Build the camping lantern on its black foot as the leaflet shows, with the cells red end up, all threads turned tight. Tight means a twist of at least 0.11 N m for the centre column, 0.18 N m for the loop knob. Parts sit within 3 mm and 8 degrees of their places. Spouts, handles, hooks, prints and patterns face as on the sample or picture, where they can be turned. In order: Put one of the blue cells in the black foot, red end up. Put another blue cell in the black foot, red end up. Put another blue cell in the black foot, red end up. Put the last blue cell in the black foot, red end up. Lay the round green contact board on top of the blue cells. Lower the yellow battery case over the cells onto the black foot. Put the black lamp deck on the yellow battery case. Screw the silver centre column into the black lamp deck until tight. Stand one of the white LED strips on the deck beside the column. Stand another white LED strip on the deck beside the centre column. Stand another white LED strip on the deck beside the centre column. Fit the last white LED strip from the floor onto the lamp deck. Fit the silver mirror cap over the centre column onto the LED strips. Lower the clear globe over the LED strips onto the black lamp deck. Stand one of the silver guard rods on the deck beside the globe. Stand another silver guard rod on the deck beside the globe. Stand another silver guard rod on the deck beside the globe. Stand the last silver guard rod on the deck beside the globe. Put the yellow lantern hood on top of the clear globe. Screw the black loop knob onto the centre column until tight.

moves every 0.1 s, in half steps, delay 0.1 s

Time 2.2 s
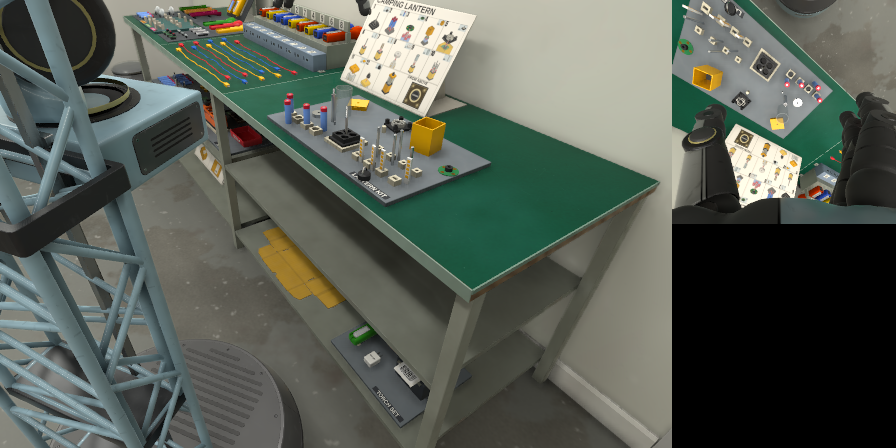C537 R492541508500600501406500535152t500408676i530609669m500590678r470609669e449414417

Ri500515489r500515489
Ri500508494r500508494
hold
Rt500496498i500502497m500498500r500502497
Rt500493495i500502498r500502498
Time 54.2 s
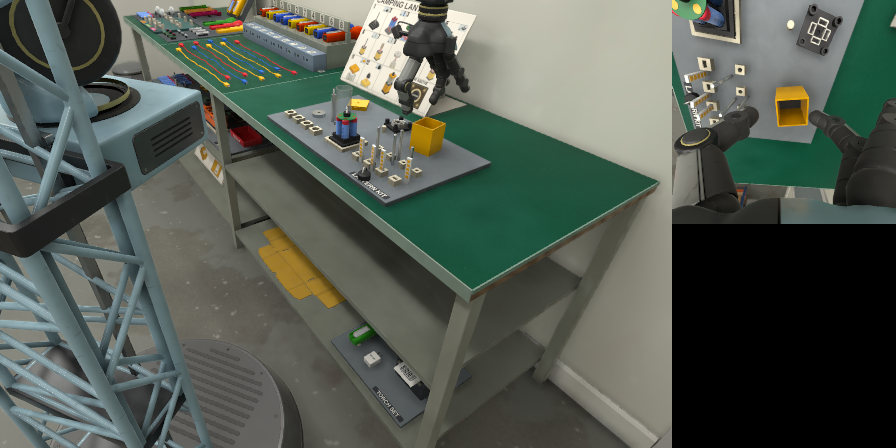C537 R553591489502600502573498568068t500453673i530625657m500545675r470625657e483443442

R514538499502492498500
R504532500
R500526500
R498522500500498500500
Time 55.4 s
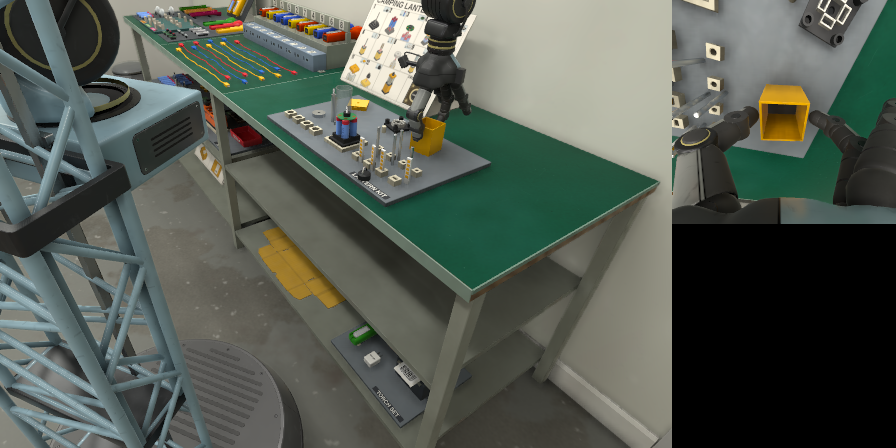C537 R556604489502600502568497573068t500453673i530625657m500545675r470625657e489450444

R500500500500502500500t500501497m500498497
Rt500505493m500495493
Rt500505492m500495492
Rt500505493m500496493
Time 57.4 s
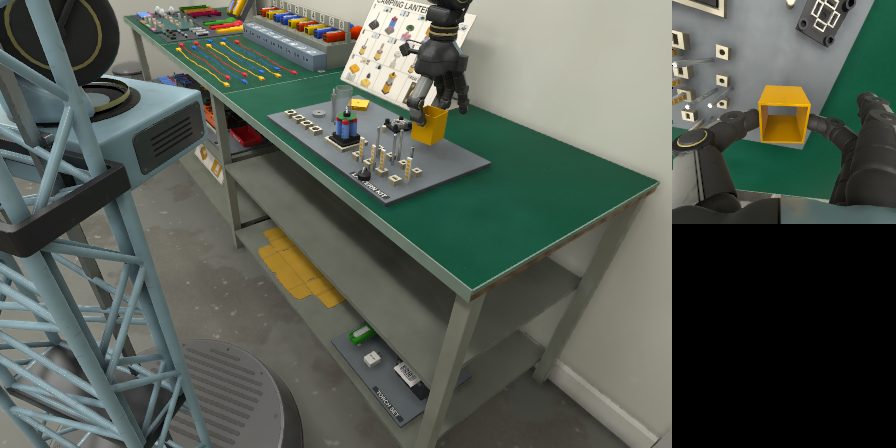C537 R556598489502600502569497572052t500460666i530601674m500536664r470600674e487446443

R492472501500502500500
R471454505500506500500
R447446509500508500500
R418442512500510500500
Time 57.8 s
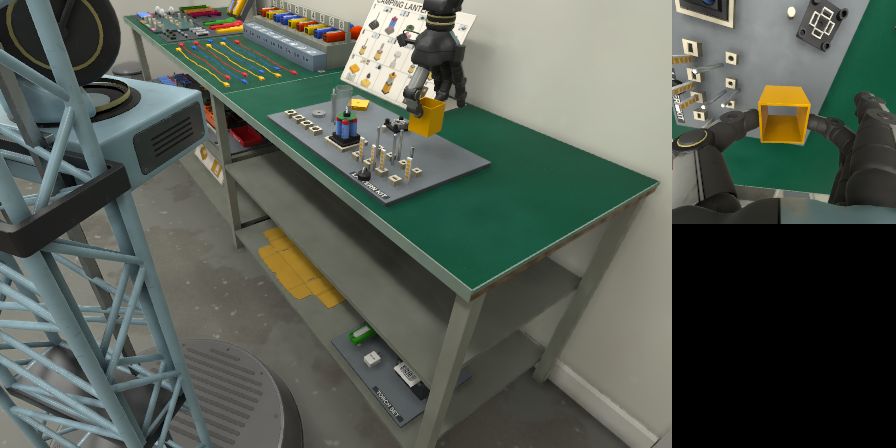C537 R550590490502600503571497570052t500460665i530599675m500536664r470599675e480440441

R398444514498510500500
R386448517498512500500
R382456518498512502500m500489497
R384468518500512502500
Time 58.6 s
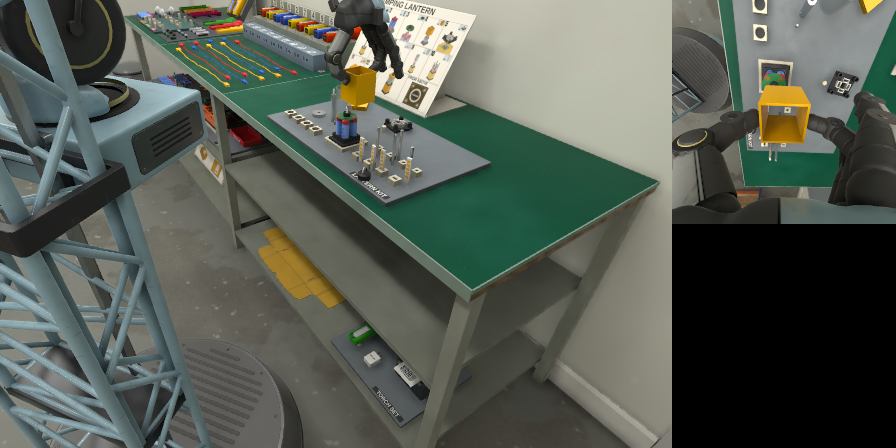C537 R509578495502600502581497558052t500460665i530599675m500536664r470599675e452423440

R478536504500504502500
R492536501
R498532500
R500532500
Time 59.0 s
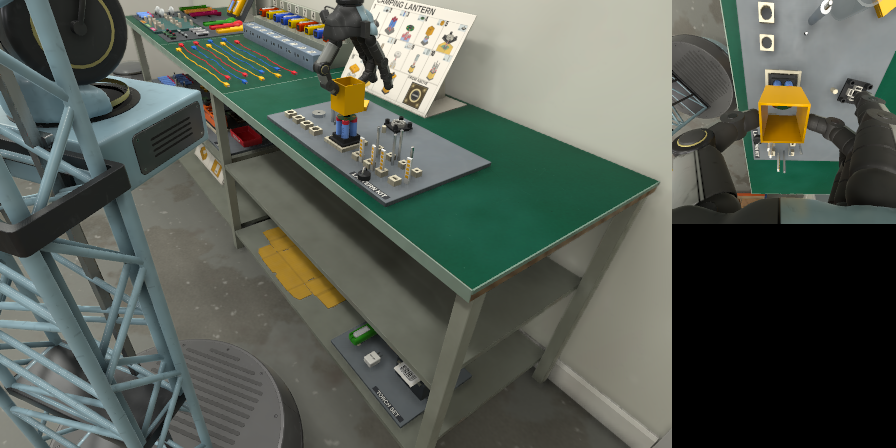C537 R506585496502600502582498557052t500460665i530599675m500536664r470599675e453425444

R500538500
R500542500
R500542500
R500538498
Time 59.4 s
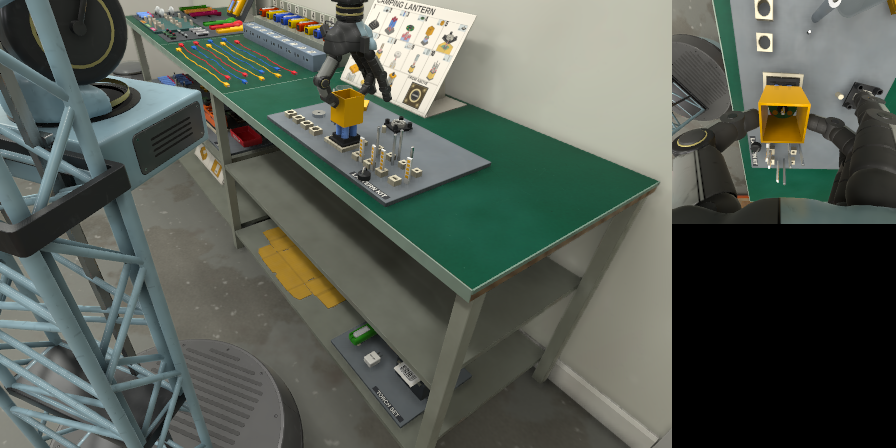C537 R506593496501600502582498557052t500460665i530599675m500536664r470599675e457430448

R500532500
R500518500
R500506500
hold
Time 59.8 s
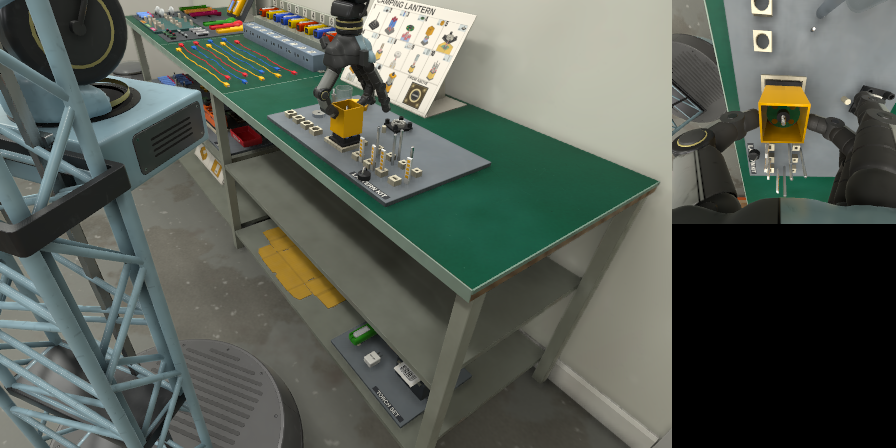C537 R506598496502600502582498557052t500460665i530599675m500536664r470599675e459432450

hold
R500500500
R500502500
R500506500
R500508500
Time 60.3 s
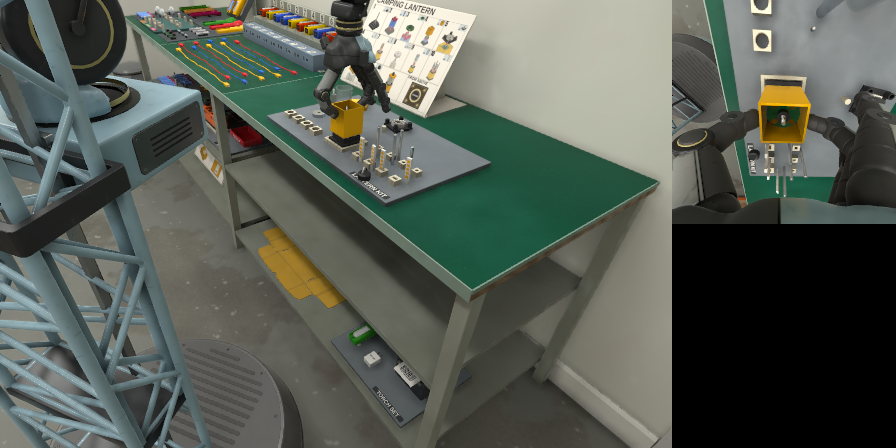C537 R506599496502600502582498557052t500460665i530599675m500536664r470599675e459432450

R500510500
R500508500
hold
hold
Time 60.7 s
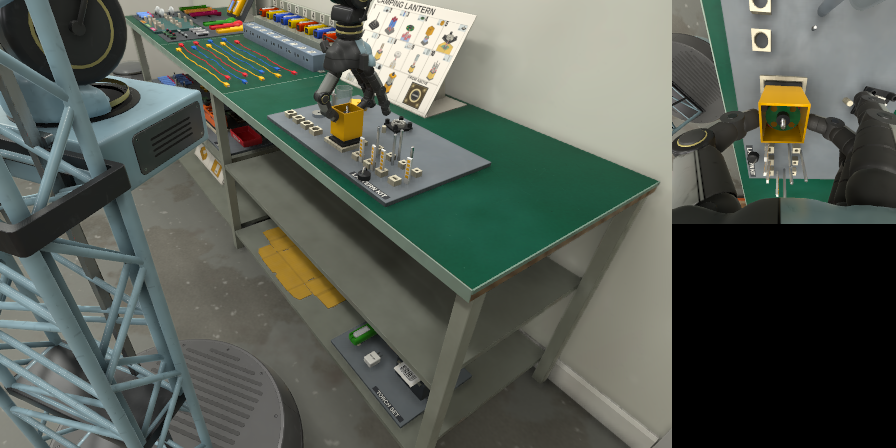C537 R506600496502600502582498557052t500460665i530599675m500536664r470599675e460433451

hold
R500506500
R500510500500500498500
R500512500
R498510500
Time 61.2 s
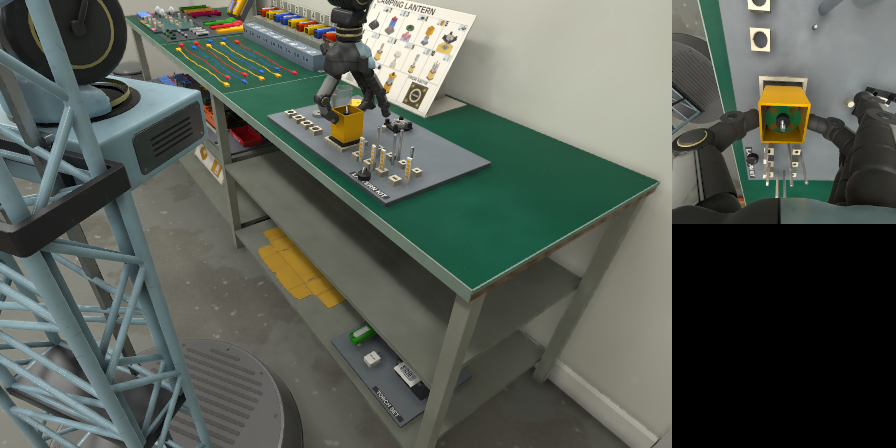C537 R506602496502600502582497557052t500460665i530599675m500536664r470599675e460434452

R500506498
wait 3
Rt500505499m500494499
Rt500500501m500499500
Rt500499501m500500501
Rt500499501m500500502
Rt500499502m500501503
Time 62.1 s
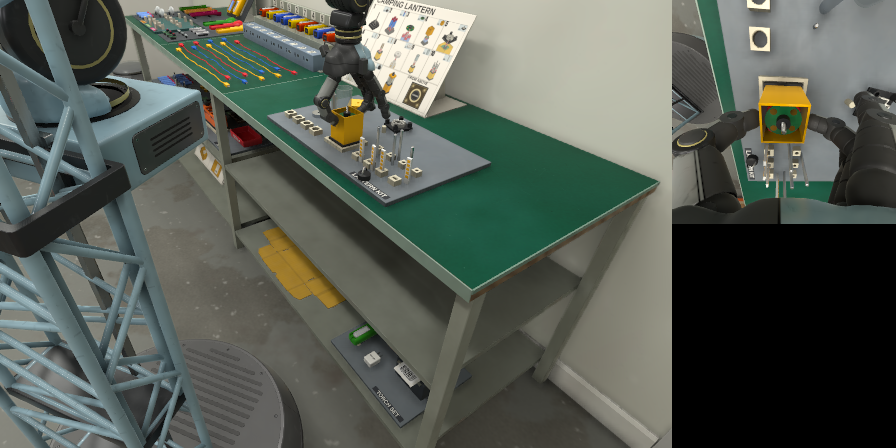C537 R506602496502600502582497557056t500459666i530599675m500538665r470599675e461434452

Rt500499503m500501504
Rt500495507i500502499m500505509r500502499
Rt500493509i500513492m500507511r500513492
Ri500519487m500507509r500515491
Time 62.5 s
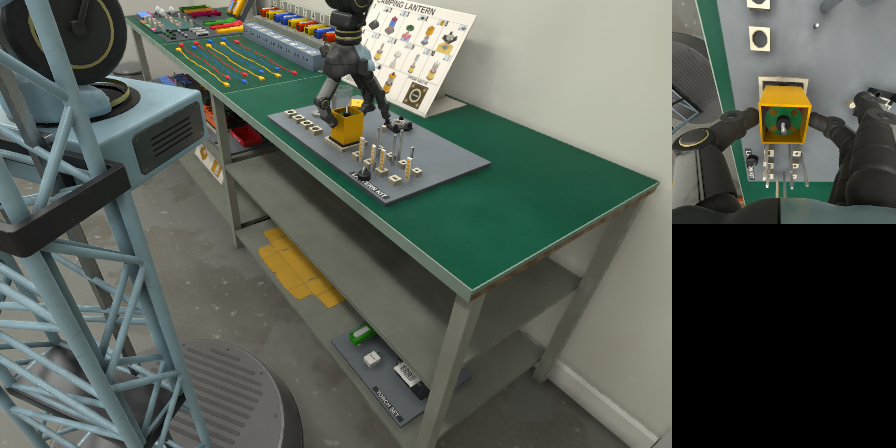C537 R506602496502600502582497557066t500454673i530602674m500544674r470601674e461435452

Rt500497503i500518487m500504504r500515490
Ri500514489r500513490
Rt500500499i500509493r500510492
Rr500509493
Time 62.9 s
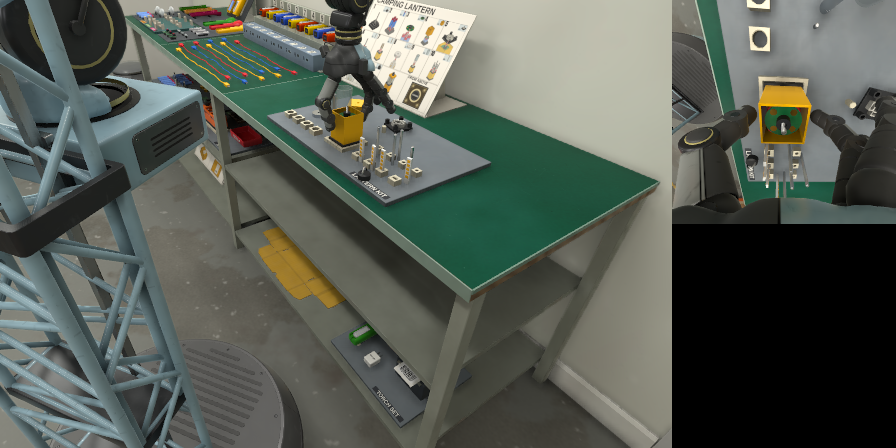C537 R506602496502600502582497557073t500451676i530621659m500547678r470619662e461435452

Ri500503498
Ri500501499
Rr500501499
hold
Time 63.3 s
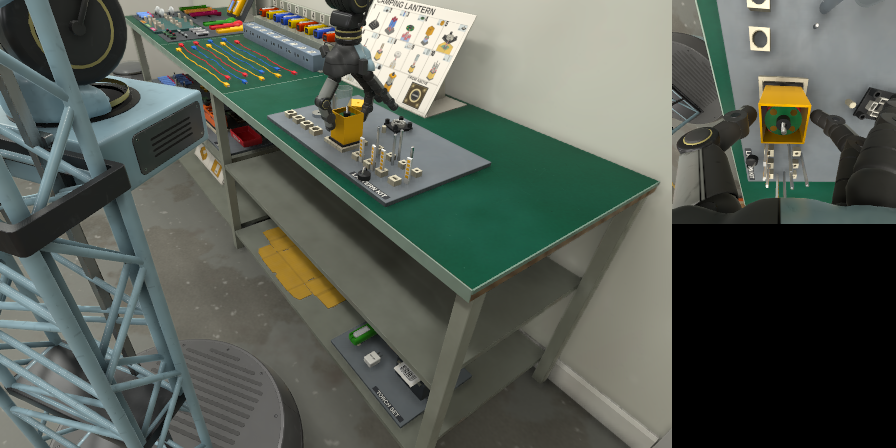C537 R506602496502600502582497557074t500450675i530623659m500547678r470623659e461434452

Ri500503497
Rr500502498
R500492500t500505495i500504497m500496496
R500478500t500508490m500493491
R500454500500496500500t500511485m500490486r500502498
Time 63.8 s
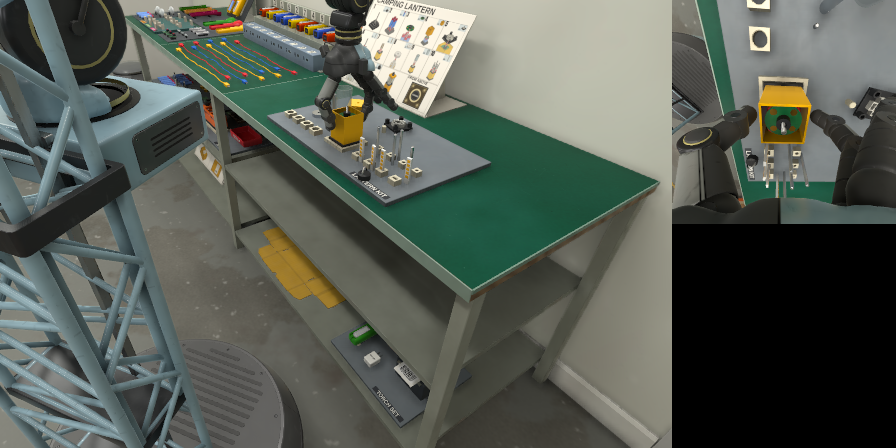C537 R506601496502600502582497557069t500453673i530623658m500545676r470623659e460433451

R502430500500492500500t500510486m500490486
R508420505500484500500t500508496i500499501m500494500r500501499
R515422510500474500500t500495505i500501500m500501500r500502498
R526442519498462502500t500497502m500500497
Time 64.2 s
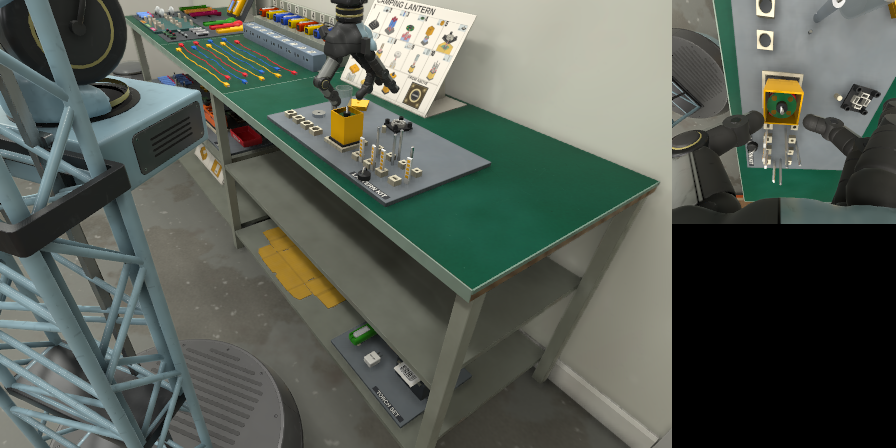C537 R507587496503600502577496563047t500465661i530624657m500535666r470622660e455426443

R542464526498452502500t500498497r500503497
R558494538500442500500t500503494m500498495
R576522548500430500500t500507497i500498501m500491498r500501499
R585546555500422500500t500500499i500501499m500500499r500504497
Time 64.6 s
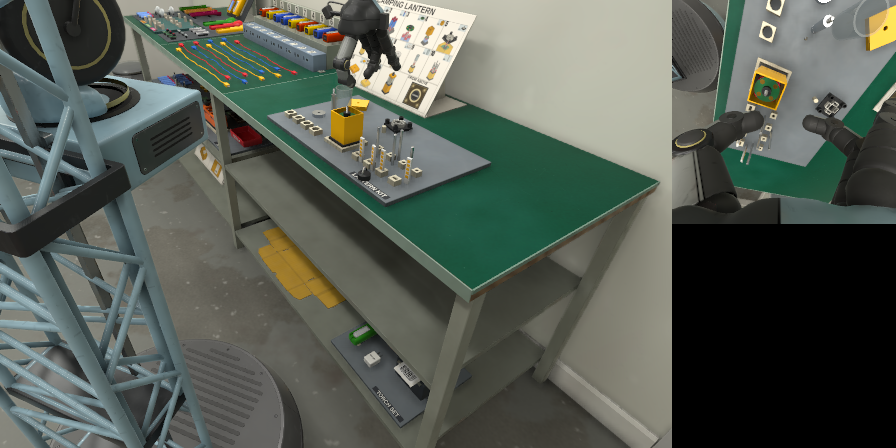C537 R516582503502600502549497587047t500463659i530624658m500533660r470621660e464430443

R591566559500420500500t500500501i500501499m500498499
R585576557502422500500t500498500m500504500
R575582550502426500500t500500499i500504496
R560578538502436498500
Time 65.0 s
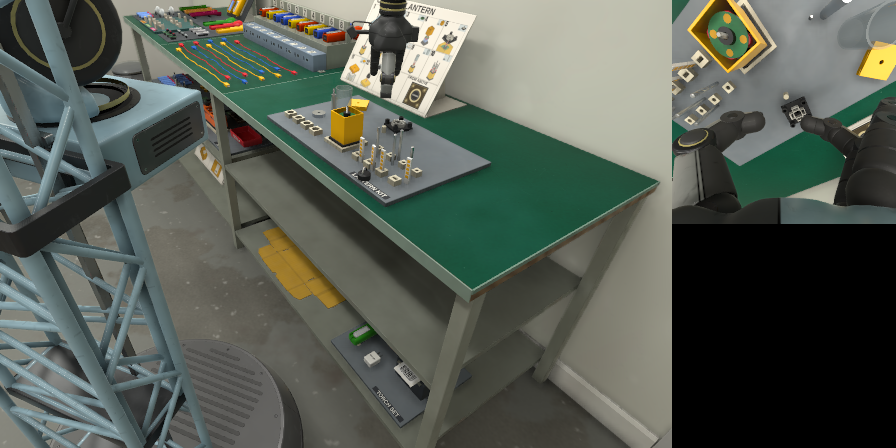C537 R534595515499600502494498600044t500464659i530622660m500532660r470624657e485448448

R542570526502450498500
R524554517502464498500i500504496
R511544509502478498500
R504534504502488498500
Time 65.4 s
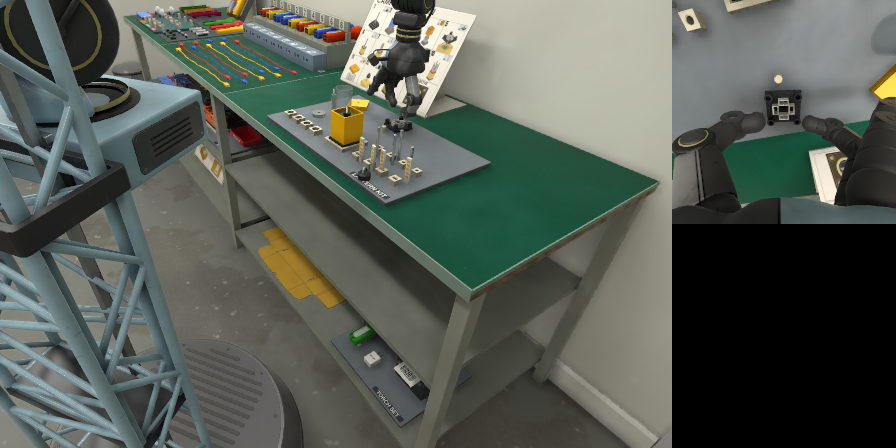C537 R542608520499600502462498592045t500465658i530622660m500533660r470625657e494460450

R500526500
R500520500
R500520500
R498516500
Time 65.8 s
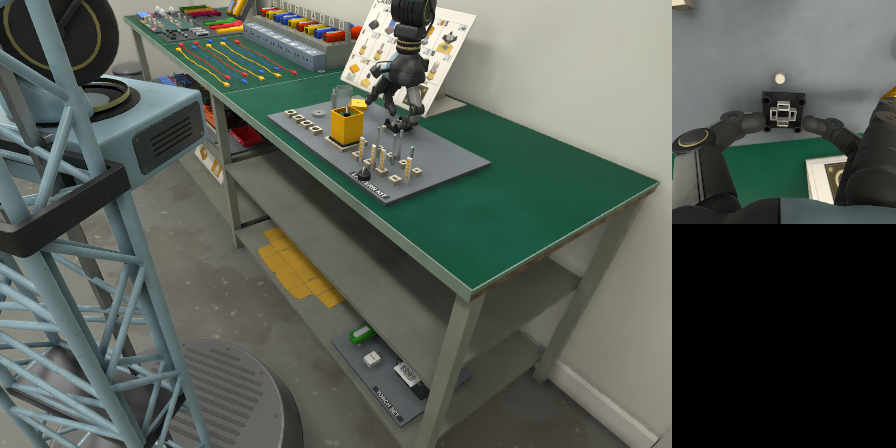C537 R542614520499600503459497591045t500465658i530622660m500533660r470625657e495463452

hold
hold
hold
R500500500
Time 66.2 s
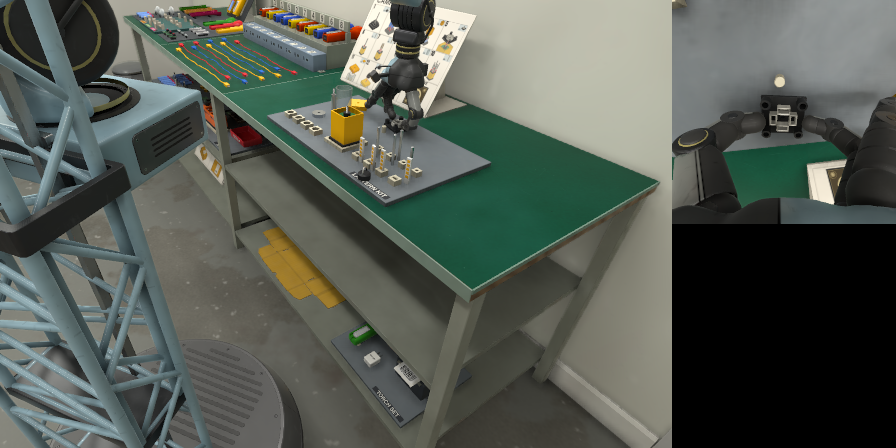C537 R542615520499600503459497591045t500465658i530622660m500533660r470625657e496464452

Rt500502500i500503497m500497500
R500502500t500503500m500495500
hold
Rt500506500m500495500
Rm500495500
Rt500505500m500495500
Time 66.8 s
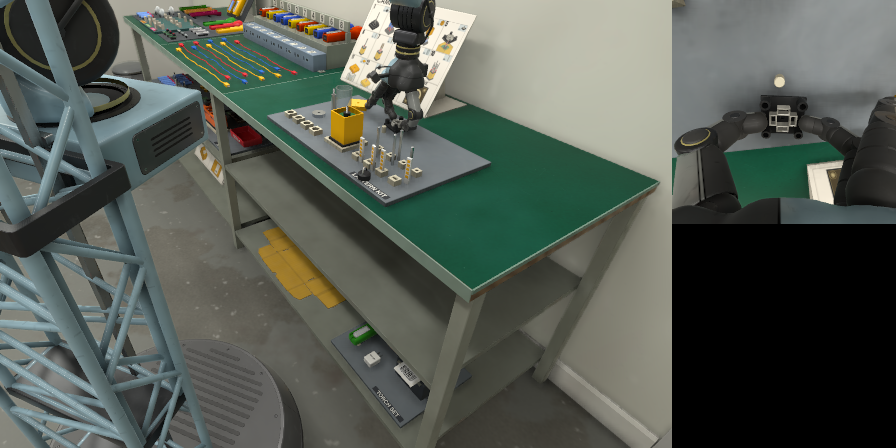C537 R542616520499600503459497591036t500469658i530621661m500528660r470625657e496464452

Rt500504500m500495500
Rt500499499m500498499
Rt500501498i500501499m500495497r500496504
Rt500504497i500497502m500492496r500493506
Ri500494505m500492496r500493506
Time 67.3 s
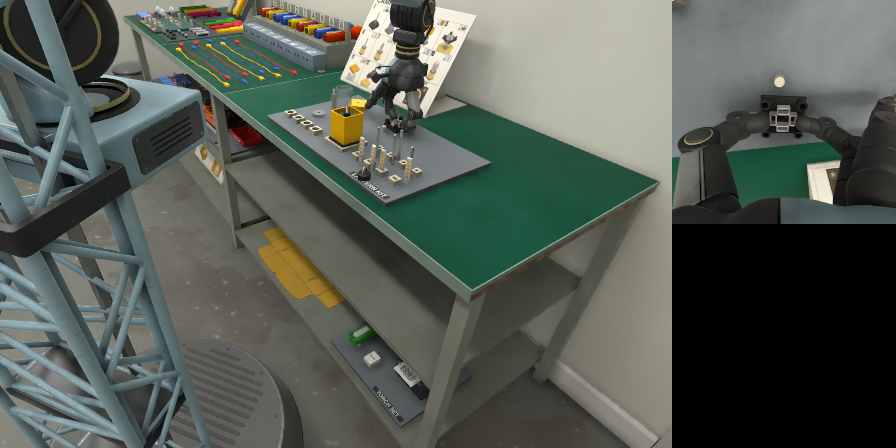C537 R542616520499600503459497591031t500470658i530620661m500524659r470623658e496464452

Rt500506498i500493505m500492497r500492506
Rt500503499i500497502m500496499r500492506
Ri500501499r500493505
Ri500500499r500495504
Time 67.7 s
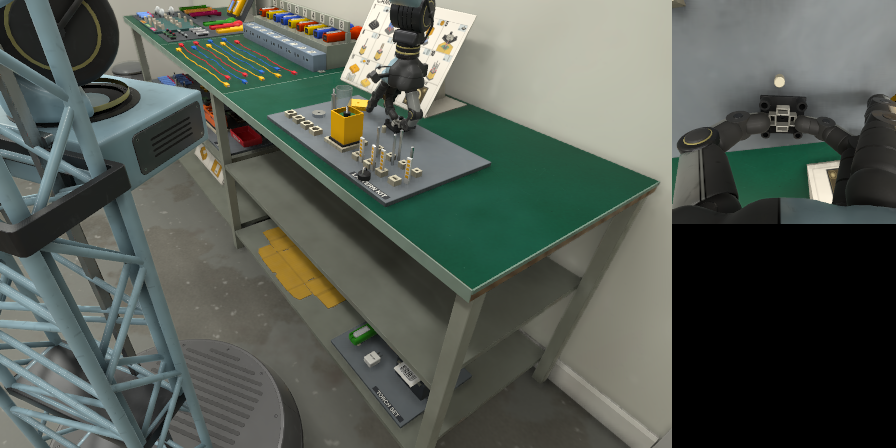C537 R542615520499600503459497591029t500471657i530612668m500523659r470614666e496464452

Rr500498501
R500496500i500498501
R500490500i500498501r500502499
R500484500t500503499i500499501m500496499r500500499
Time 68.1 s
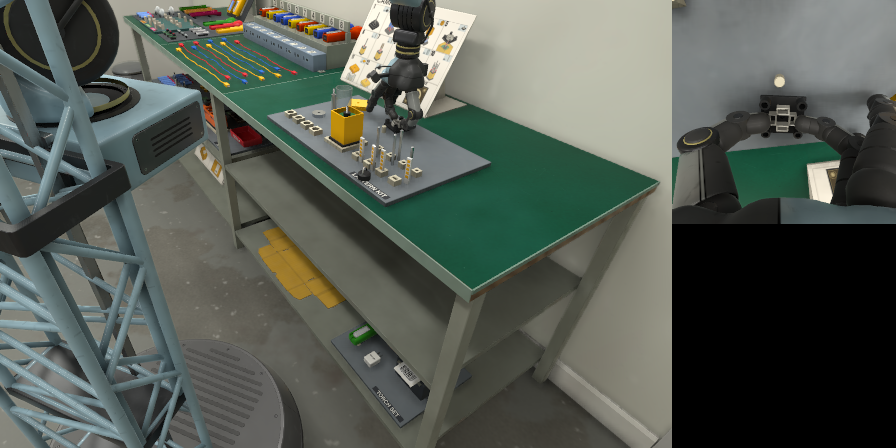C537 R542615520499600503459497591028t500471657i530611667m500523659r470610668e495463452

R498482500t500504499i500499501m500496499
R498480500i500497502m500495498r500502498
R500482500t500505499i500495503m500493498r500505496
R500486500t500505498i500494503m500492497r500506496
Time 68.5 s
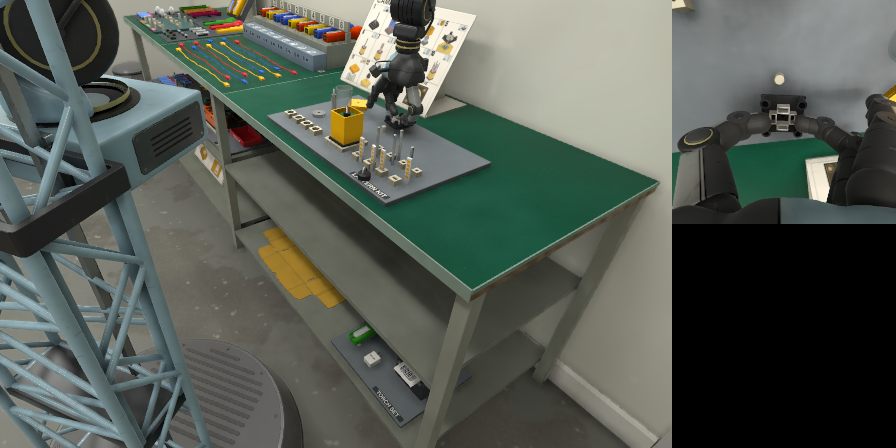C537 R542611520499600503459497591028t500472658i530608669m500523660r470608670e494461451

R500492500t500506498i500494504m500491497r500504497
Rt500507498i500493504m500490496r500502499
Ri500493504r500499500
hold
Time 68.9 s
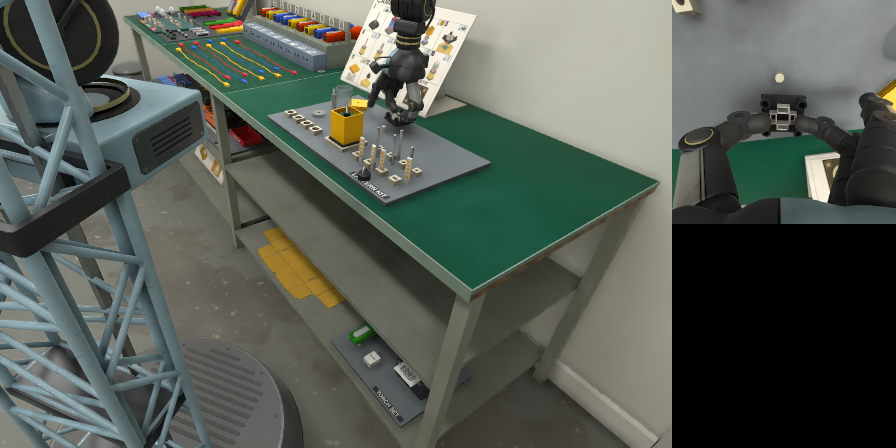C537 R542610520499600503459497591028t500472658i530602673m500523660r470609669e494460450

R498492498500502500500t500507497i500495502m500489495r500499501
R492480495500508500500r500494503
R481464488500522500500
R464452476500538500500i500499501r500496502
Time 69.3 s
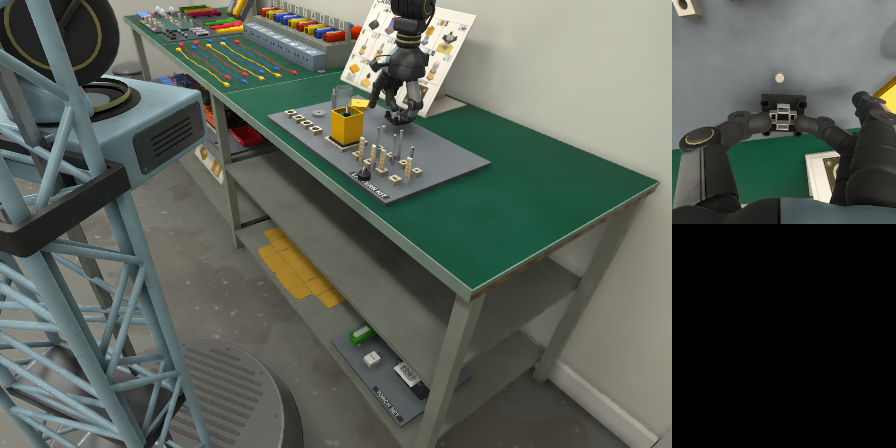C537 R541607519499600503462497593027t500472658i530596676m500523660r470605671e492457449

R447442467500556500500r500495503
R434436457500570502500r500494503
R427436450500582502500i500499500r500495502
R421442446500588502500
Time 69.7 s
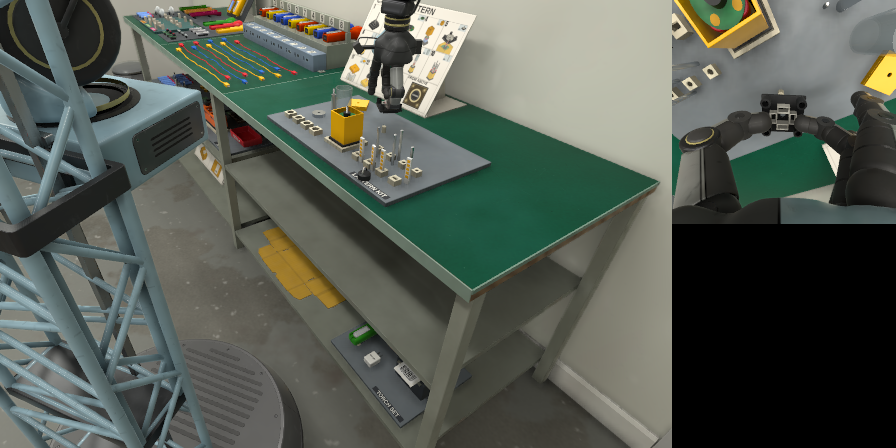C537 R530596512500600504504496600027t500472658i530595676m500523660r470599675e477441446

R419450448500588502500r500497501
R421462450498584502500
R432478455498576502500
R443494464500562502500
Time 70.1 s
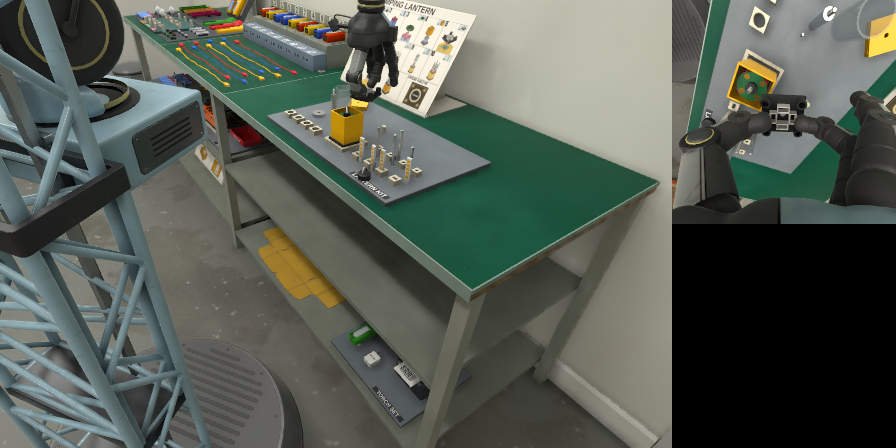C537 R514586501502600504562496579027t500472658i530594676m500523660r470596676e459428444

R460508474500544502500
R476516483498528502500
R489516493498514500500
hold
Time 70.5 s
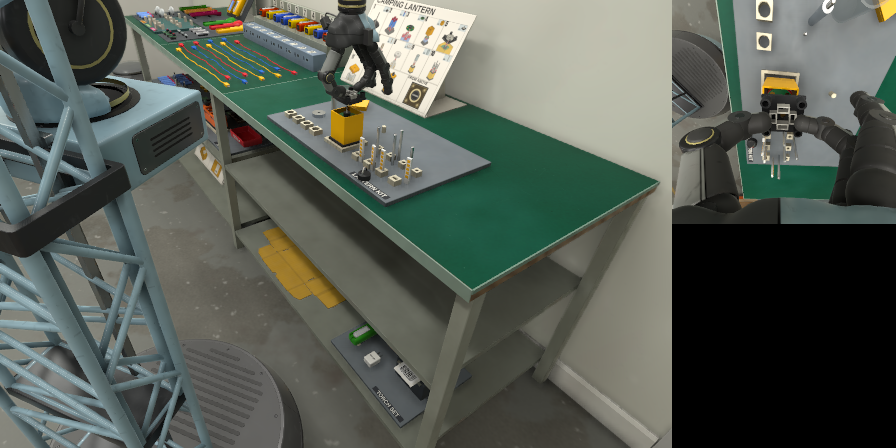C537 R507588496502600503582497557027t500472658i530594676m500523660r470595676e455427445

R498502498
hold
hold
R500502502500500502500
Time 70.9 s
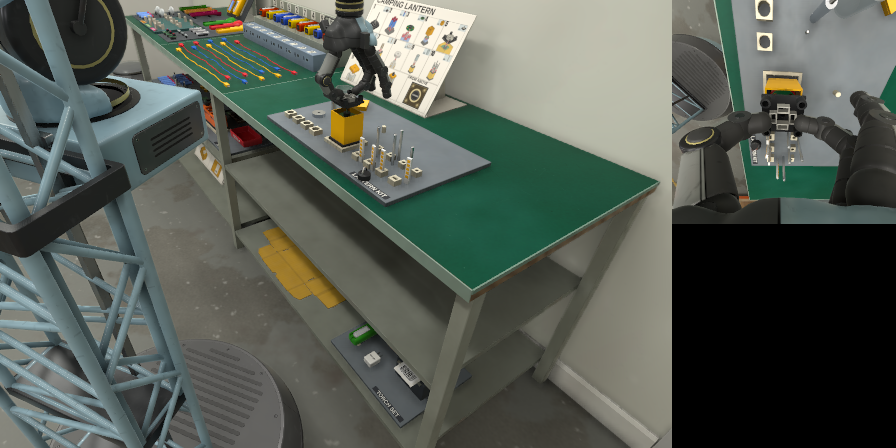C537 R506589496502600503582496557027t500472658i530594676m500523660r470595676e454427445

R500504500
R500506500
R500508500
R500508500
